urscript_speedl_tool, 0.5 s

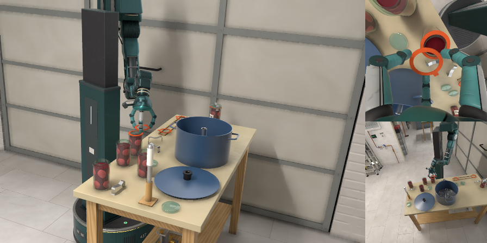R -156 639 1696, 1 100 1, 0 -1 100, 68, tips 0 -42 152, 37 21 153, -37 21 152. Base. Camera 793, 2 33 94, 100 -7 0

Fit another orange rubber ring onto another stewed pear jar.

speedl(in_tool([0.119, -0.199, -0.005, 0.01, 0.00, 0.70]), a=5)
rq_move(140)
set_thumb([0.000, 0.000, 0.000])
set_index([0.000, 0.000, 0.000])
set_middle([0.000, 0.000, 0.000])
set_base([0.000, 0.000, 0.000])
